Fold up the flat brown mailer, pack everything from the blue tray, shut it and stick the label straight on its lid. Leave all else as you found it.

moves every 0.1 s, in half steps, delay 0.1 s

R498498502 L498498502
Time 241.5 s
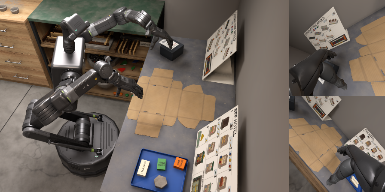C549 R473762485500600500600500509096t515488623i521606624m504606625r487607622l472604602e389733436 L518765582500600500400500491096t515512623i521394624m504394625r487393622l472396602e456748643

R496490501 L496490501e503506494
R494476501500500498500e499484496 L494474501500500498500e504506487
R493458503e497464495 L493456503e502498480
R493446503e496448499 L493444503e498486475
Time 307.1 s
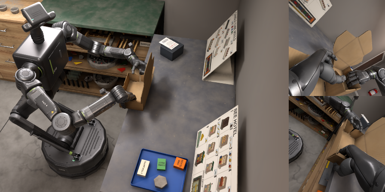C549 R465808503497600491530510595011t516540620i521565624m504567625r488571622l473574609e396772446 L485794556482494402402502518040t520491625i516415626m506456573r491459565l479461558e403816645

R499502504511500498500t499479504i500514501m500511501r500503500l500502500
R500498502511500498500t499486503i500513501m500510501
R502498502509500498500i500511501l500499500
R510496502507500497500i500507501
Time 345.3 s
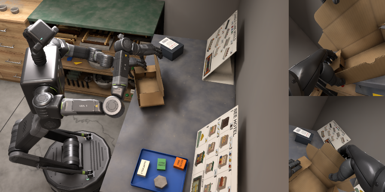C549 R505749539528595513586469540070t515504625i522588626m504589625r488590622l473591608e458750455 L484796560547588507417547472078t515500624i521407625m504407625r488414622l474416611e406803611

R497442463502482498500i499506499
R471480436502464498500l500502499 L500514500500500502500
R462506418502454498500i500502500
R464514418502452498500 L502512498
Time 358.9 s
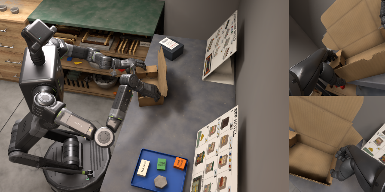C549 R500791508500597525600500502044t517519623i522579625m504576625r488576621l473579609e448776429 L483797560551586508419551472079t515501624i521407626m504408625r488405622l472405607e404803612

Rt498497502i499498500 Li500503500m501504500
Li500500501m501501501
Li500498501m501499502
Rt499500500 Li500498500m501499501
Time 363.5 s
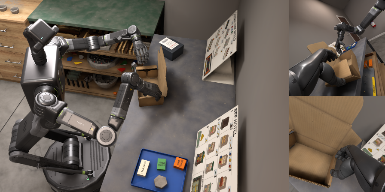C549 R501790508499597523600501501044t515517625i521576625m504576626r488577621l473579609e448775430 L486787572517575436479567572078t515500625i521407625m504407626r488406622l472405607e403791625

R496518499 L502524480502500498500
Rt499499500 L506510467510502502500l500501500
Rt499498500 L507496461521504506500
R500516498t499497500 L507492463529506507500i500501501r500501500l500499500
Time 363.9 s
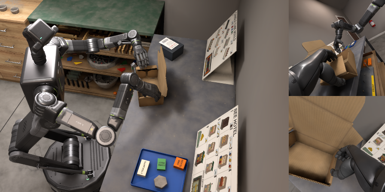C549 R500790508498597523600502501042t516519624i521576625m504576626r488577621l473579609e448775430 L486792567516577438480564574078t515500625i521407625m504407626r488406622l472405607e405792622

L504490466535506508500t500499500l500502501
Ri500501500 L504494466537506509500t500501500i500502500m500502500r500503500l500502501
L504496466537504509500t500491501i500505500r500506500l500506502
Rt498498501 L504500466537504507500t501480500i500510500m500505499
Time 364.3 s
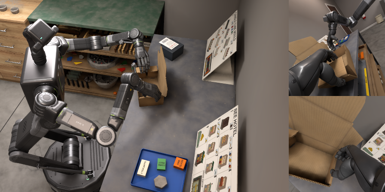C549 R501790508498597523600502501043t516518624i521575625m504576626r488577621l473579609e448775430 L487792561508591459481542589078t515501624i521409626m504408626r488408622l472407608e413783620

Ri500502501 L503508472537504507500t502468498i500516500m500507499
L504516480535502506500t502466497i500517500m500508499
Rt498497501i500502500 L504526491533500506500t501475495i500517498m500512499r500502500l500501500
L502534490531500506500t501478494m500511499r500504500l500503500
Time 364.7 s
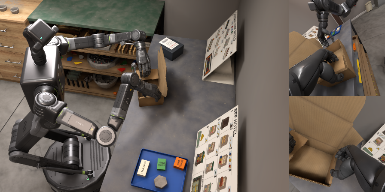C549 R501790508498597523600502501043t516518624i521575626m504576626r488577621l473579609e448775430 L488794558503598482481519596049t516482625i521422626m504415625r488412622l472411609e418778617

L500538490527500507500t500487497i500505499m500507500r500504500
Ri501500500 L500534490523502506500t500499500i500496501m500501501r500506500l500506500
Ri500499500m500500499 L499530492520502504500t500508501i500490501m500497501r500505500
Rt499496500 L498524498514500503500t500506501i501494501m500500501r500507500l500507500
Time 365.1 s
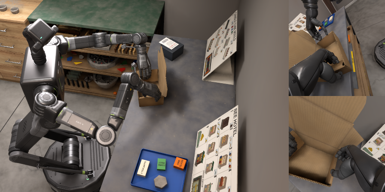C549 R501790509498597523600502501044t515518625i521577625m504576626r488577621l473579609e448775430 L488801558499600505481495598037t515478624i521429625m504424625r488418622l473416609e422774613

L498518502510500502500t500504501i501497501
L499514506508500501500t500500501m500499500r499502500e502492500
L499510506506500501500t500492499i500504499m500501499r499505500l500506500
L499508506504500501500m500501500r500505500
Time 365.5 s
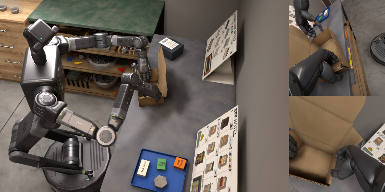C549 R501790508498597523600502501044t516517624i521576625m504576625r488577621l473579609e448775430 L488804558498599512481488597044t515483625i521423626m504423625r488423622l473421609e423774613

L497508504504500501500t500492499i499505499m500503500r500506500l500505500
Rt497497501 L497506506504500501500r500501500l500503500
L497504506t500497500i500503500m500502500r500501500l500503500
Rt496497501 L499504506t500496500i500503500m500502500r500501500l500503500
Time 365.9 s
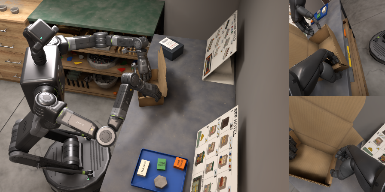C549 R501790508498597523600502501044t516517624i521576625m504576625r488577621l473579609e448775430 L487806560497599515481485597033t515474624i521428625m504425625r487428622l473427609e423773613

L499502506498500500500i500503500m500503500
L499502506i500503500l500502500
Lt500498500i500504500m500503500r500501500l500503500
L499500504498500500500t500498500m500503500
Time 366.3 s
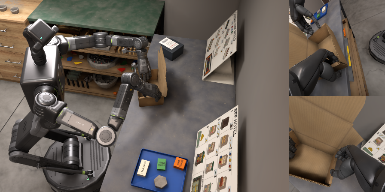C549 R501790508498597523600502501044t516518625i521576625m504576625r488577621l473579609e448775430 L487807561497599514481486597026t515471624i521430625m504428625r487428622l473430609e422774614

Rt496496500 L499498508488500498500t500497499i500504499r500501500l500503500
L496498511478500496500t500496499i500505499m500503500r500501500l500503500
L496498511472500495500t500495499i500505499m500503500r500501500
L498498512471500493500t500495499i500505499m500503499r500502500l499500500
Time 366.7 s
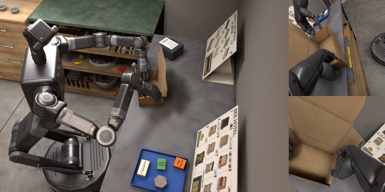C549 R501790508498597523600502501044t515517625i521576625m504576625r488577621l473579609e448775430 L487807562498600506481494598021t515468623i521433625m504431625r487430622l473433609e420776616

L498496510473500493500t501495498i500505499m500503499l500501500
L497496508474500495500t501494498i500505499m500503499l500501500
Rt497496500 L497496506478498496500t501495499i500505499r500502500
L499498504488498498500t500495499i500505499m500502500
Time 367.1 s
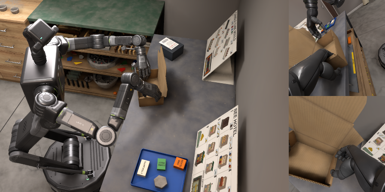C549 R501790508498597523600502501044t514518624i521576625m504576625r488577621l473579609e448775430 L487807563503599486481514597010t516462621i521438624m504435624r487431622l472433609e415781619

Lt500494498i500505499m500502500r500502499
Lt500492498i499506499m500503500r500502499
R500498500500500500500 L500498500500500500500t500491497
Lt500489496i499506498m500503499
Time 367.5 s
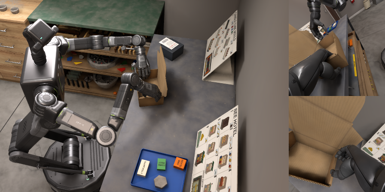C549 R501790508498597523600502501044t515517624i521576625m504576625r488577621l473579609e449775430 L487807563503598482482519596006t516460622i521440624m504438624r487434621l473433609e414783619

L498498500t501487495i500507497m500503499
Rt501501500 Li500509497m500504499r500501500l500501500
Rt502502500 Lt501487495i500510497
R496500499t502503500 L498498498500498500500t501486494l500502500
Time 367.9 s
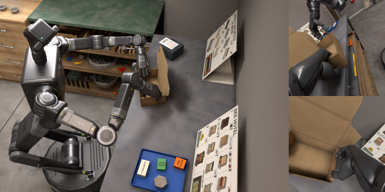C549 R501790509497597523600502501047t512514624i521576625m504576625r488577621l473579609e449775430 L487807563503598482482519597005t516459622i521440624m504439624r487435621l472434609e414783620

R496506499t503503500 L498500498508496501500t501484493i500511496m500504498r500501500
R496510499 L499502496518492503500t502482493i499512496m500505499
L499504496524494504500t502482492r500501500
Rt502502500 L499508494526498505500t502486494i499509497m500504499l500501500
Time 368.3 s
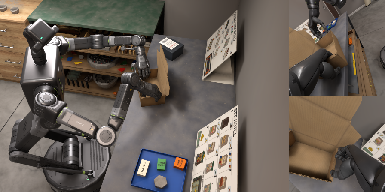C549 R501790508498597523600502501045t514517624i521576625m504576625r488577621l473579609e448775430 L487807563503599488478513597004t516459622i521441625m504439624r487436621l472435609e414781620

L499510494527500507500t501495498i501503499m500501499
R500510502 L499510496525500507500t500501500i501499500m500499500r500499500l500499500
L498512498517500505500i501498500m500498500r500498500l500497500
L500508498509500504500t500501500i500498500m500498500r500497500l500496500
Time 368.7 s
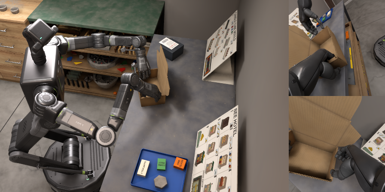C549 R500790508498597523600502501044t515517624i521576625m504576625r488577621l473579609e448775430 L487808563499600505477495597006t515461622i521440625m504439624r487436621l473436609e418777617

Lt501501500i500497500m500497500r500496500l500496500
Lt500507500i500493501m500494500r500494500l500495500
Rt501502500 L498502502498500500500t500517501i500484501m500489501r500489501l500491500
L497502504494500499500t500517501i500482501m500488501r500492501
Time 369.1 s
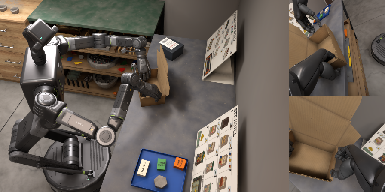C549 R500790508498597523600502501044t515517624i521576625m504576625r488577621l473579609e448775430 L487808562498600509477490597014t516465622i521438624m504434624r487430621l473430609e419776616

L497502504490500498500t500512502i500482501m500490501r500496501
L500502502490500498500i499487501m500493501r500501500
Rt501503500 L500500500491500496500
L500498498492500497500
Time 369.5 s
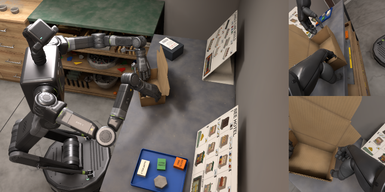C549 R500790508498597523600502501044t515517624i521576625m504576625r488577621l473579609e448775430 L487808563499600504477496597043t515480624i521421625m504423625r487424622l473423609e418778617

L498498500494500499500i500499500m501499500
Ri501501500 Li501507500m500502500
Li501508500m500504500r500502500
Li500507500
